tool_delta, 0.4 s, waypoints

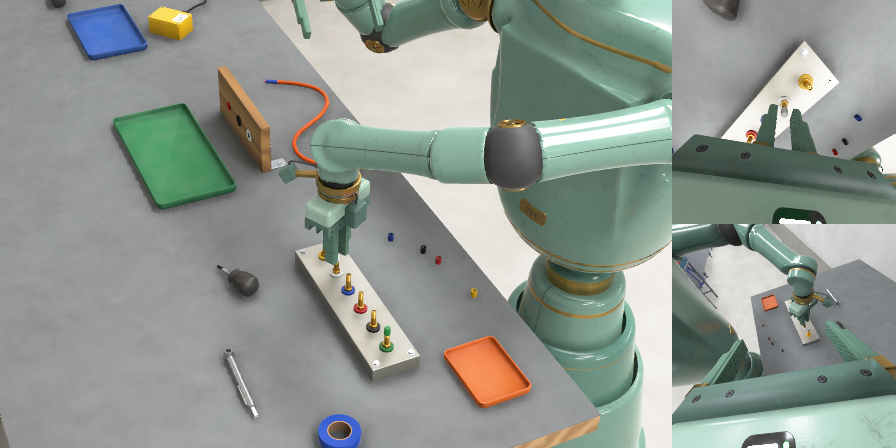R 23 895 1619, 22 48 -85, -97 -2 -26, 110. L 18 1165 1370, 0 100 0, 59 0 81, 19. Camera 1238, 1 63 78, 100 -1 0

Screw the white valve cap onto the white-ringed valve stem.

R500500500500500500500 L501500501500500500488
